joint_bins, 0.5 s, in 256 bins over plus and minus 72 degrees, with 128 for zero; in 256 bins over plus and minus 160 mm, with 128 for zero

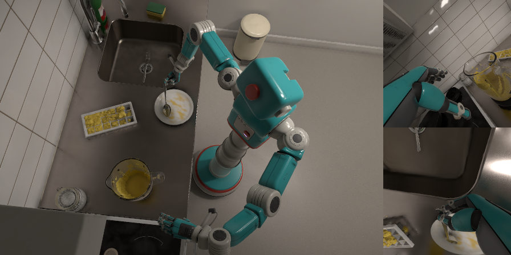R joints 55 105 -132 94 -114 -27 20, 134 -436 52, 96 -7 -29, -28 6 -96, 0, tips 10 28 82, 17 33 83, 5 35 82, -6 28 37, -14 28 34. L joints 86 24 -42 43 101 -71 -36, 485 88 333, 10 -51 -86, -60 65 -46, 63, tips 10 8 81, 14 -69 82, 3 -70 83, -8 -70 80, -19 -69 68. Torso joints 497. Camera 484 107 1153, -26 -24 -94, -77 63 5

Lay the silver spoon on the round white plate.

126 113 116 114 137 114 131 1 128 128 128 128 128 128 128 128 128 128 128 128 128 128 128 128 128 128 128 128 128 128 255 128 128 128 128 128 128 128 128 128 128 128 128 128 128 128 128
